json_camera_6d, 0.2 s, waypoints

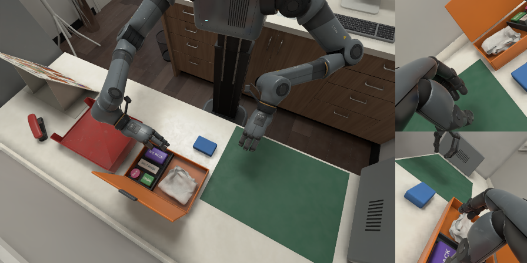R -170 44 756, 29 55 79, 83 26 -49, 93, tips 17 -9 123, 28 100 125, 6 100 125, -13 40 67. L 186 34 725, -4 58 81, 47 -71 53, 27, tips 17 -25 123, 25 -68 124, 6 -69 125, -15 -69 121. Base. Camera 800, -5 -45 -89
{"right": {"position": [-0.170, 0.044, 0.756], "rotation": [0.469, -0.798, 0.379, 0.833, 0.257, -0.490], "gripper": 0.093, "thumb": [0.017, -0.009, 0.123], "index": [0.028, 0.100, 0.125], "middle": [0.006, 0.100, 0.125], "ring": [-0.013, 0.040, 0.067]}, "left": {"position": [0.186, 0.034, 0.725], "rotation": [-0.881, -0.403, 0.247, 0.471, -0.705, 0.530], "gripper": 0.027, "thumb": [0.017, -0.025, 0.123], "index": [0.025, -0.068, 0.124], "middle": [0.006, -0.069, 0.125], "ring": [-0.015, -0.069, 0.121]}, "base": [0.000, 0.000, 0.000]}

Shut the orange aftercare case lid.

{"right": {"position": [-0.170, 0.044, 0.756], "rotation": [0.469, -0.798, 0.379, 0.833, 0.257, -0.490], "gripper": 0.096, "thumb": [0.017, -0.013, 0.122], "index": [0.029, 0.107, 0.124], "middle": [0.006, 0.107, 0.124], "ring": [-0.013, 0.040, 0.067]}, "left": {"position": [0.186, 0.034, 0.725], "rotation": [-0.881, -0.403, 0.247, 0.471, -0.705, 0.530], "gripper": 0.027, "thumb": [0.017, -0.025, 0.123], "index": [0.026, -0.068, 0.124], "middle": [0.006, -0.068, 0.124], "ring": [-0.015, -0.068, 0.121]}, "base": [0.000, 0.000, 0.000]}
